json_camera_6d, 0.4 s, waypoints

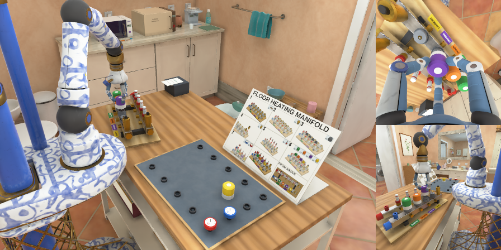R -324 -126 1420, -2 85 52, -62 -42 66, 38, tips 0 -27 146, 22 12 146, -24 14 146. Base. Camera 801, 1 -85 -52
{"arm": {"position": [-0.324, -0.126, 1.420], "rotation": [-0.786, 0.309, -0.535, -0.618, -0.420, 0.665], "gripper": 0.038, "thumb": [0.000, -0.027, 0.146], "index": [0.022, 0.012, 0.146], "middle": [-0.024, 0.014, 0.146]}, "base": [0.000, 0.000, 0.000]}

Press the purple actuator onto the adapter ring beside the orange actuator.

{"arm": {"position": [-0.323, -0.114, 1.426], "rotation": [-0.786, 0.319, -0.529, -0.618, -0.418, 0.666], "gripper": 0.023, "thumb": [0.000, -0.011, 0.139], "index": [0.003, 0.001, 0.136], "middle": [-0.005, 0.001, 0.136]}, "base": [0.000, 0.000, 0.000]}
